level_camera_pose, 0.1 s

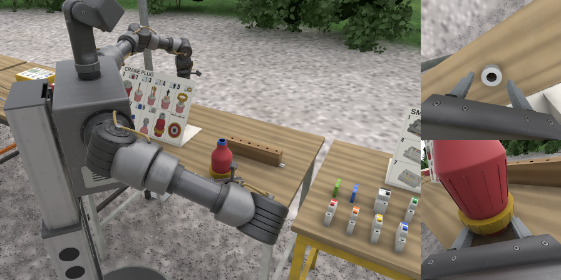R 44 808 1016, -16 38 91, 99 0 17, 69. L -137 764 1631, 0 100 1, 29 1 -96, 72. Base. Camera 1684, 0 53 85, 100 0 0
R511702504484538591599500517069 L466691658500600501529501404072 B500500500

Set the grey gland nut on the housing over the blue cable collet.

R511702504484537591599500517062 L465698657499600501529501404072
